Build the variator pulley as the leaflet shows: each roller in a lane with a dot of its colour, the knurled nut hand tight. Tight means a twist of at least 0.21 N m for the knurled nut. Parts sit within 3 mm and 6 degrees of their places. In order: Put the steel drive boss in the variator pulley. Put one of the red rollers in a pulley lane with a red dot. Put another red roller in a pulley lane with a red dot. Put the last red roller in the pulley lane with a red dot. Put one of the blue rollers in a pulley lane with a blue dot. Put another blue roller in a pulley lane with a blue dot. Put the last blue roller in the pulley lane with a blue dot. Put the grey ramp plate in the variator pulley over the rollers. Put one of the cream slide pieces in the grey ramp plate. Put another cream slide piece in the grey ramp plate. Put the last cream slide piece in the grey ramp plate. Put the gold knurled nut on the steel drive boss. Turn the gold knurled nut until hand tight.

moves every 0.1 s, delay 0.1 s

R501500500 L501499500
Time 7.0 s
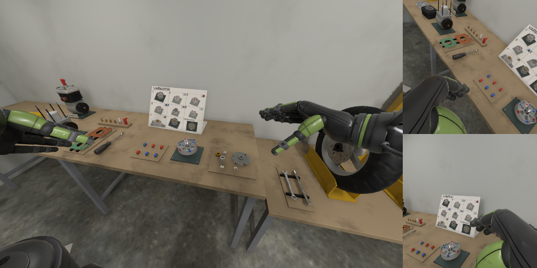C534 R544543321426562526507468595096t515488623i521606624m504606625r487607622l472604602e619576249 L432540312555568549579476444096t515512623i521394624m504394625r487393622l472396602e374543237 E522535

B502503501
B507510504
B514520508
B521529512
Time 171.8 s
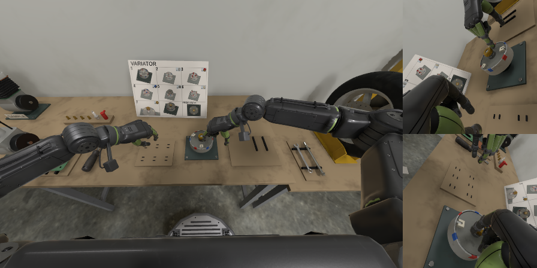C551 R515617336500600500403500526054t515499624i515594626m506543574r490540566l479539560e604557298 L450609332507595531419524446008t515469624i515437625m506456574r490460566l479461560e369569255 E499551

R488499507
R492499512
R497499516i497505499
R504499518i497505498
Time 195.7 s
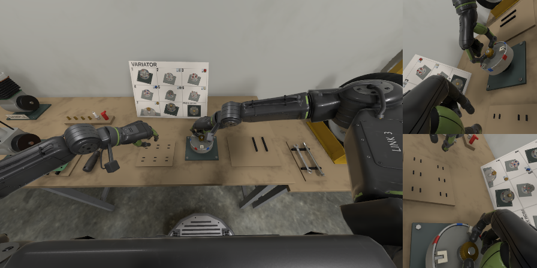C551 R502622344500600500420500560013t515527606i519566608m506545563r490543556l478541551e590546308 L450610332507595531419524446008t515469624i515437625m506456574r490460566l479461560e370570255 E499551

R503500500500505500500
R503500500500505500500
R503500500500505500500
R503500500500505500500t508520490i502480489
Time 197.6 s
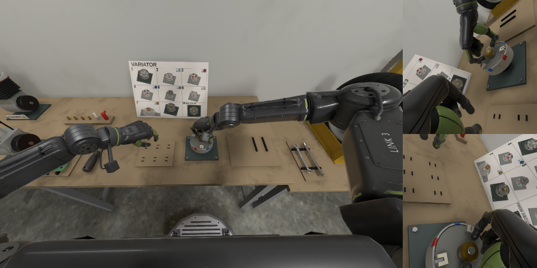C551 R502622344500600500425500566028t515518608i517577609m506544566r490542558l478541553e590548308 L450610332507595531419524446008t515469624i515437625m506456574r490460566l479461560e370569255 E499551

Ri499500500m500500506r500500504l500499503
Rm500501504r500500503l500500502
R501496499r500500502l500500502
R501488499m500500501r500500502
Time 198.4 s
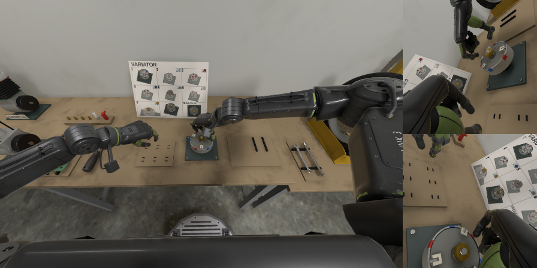C551 R505613343500600500425500567032t515514608i516579609m506544574r490541565l479539559e595542305 L450610332507595531419524446008t515469624i515437625m506456574r490460566l479461560e370569255 E499551

R540487485
R543490483
R541490484
R538491486
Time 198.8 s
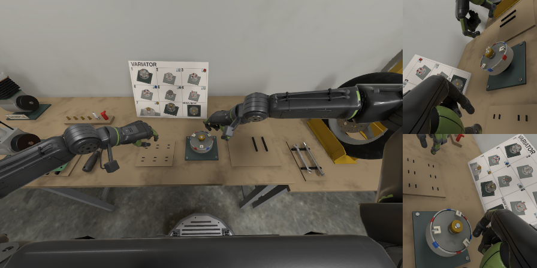C551 R521607336500600500425500567032t515514608i516579609m506544574r490541566l479539560e610539292 L450610332507595531419524446008t515469624i515437625m506456574r490460566l479461560e369569255 E499551

R532493488
R523495490
R515496494
Re503496495
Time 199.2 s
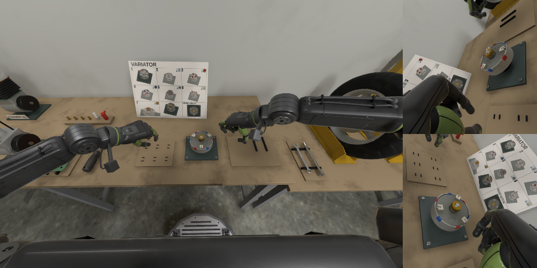C551 R533605332500600500425500567032t515514608i516579609m506544574r490541566l479539560e619539282 L450610332507595531419524446008t515469624i515437625m506456574r490460566l479461560e369569255 E499551

R501499499
hold
R500499499
hold
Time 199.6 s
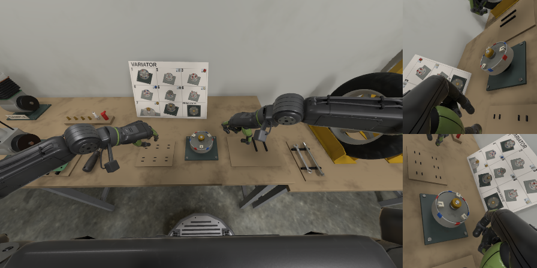C551 R534605331500600500425500567032t515514608i516579609m506544574r490541566l479539560e619538282 L450610332507595531419524446008t515469624i515437625m506456574r490460566l479461560e370569255 E499551

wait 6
R500498499
hold
R500499499
hold
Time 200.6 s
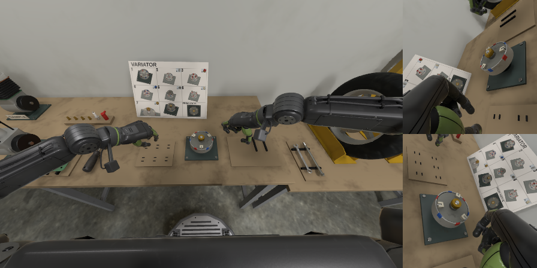C551 R534605331500600500425500567032t515514608i516579609m506544574r490541566l479539560e619538282 L450610332507595531419524446008t515469624i515437625m506456574r490460566l479461560e370569255 E499551

hold
hold
hold
hold
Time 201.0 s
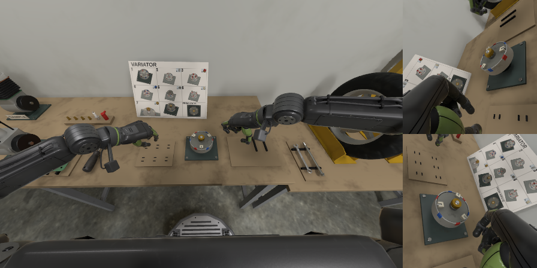C551 R534605331500600500425500567032t515514608i516579609m506544574r490541566l479539560e619538282 L450610332507595531419524446008t515469624i515437625m506456574r490460566l479461560e370569255 E499551

hold
hold
hold
hold
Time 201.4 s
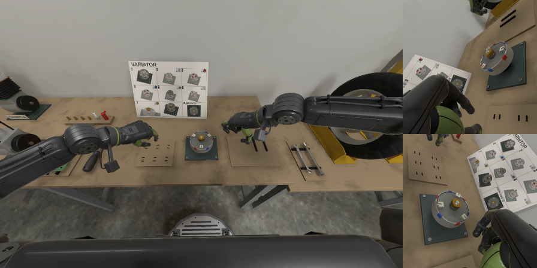C551 R534605331500600500425500567032t515514608i516579609m506544574r490541566l479539560e619538282 L450610332507595531419524446008t515469624i515437625m506456574r490460566l479461560e370569255 E499551

done
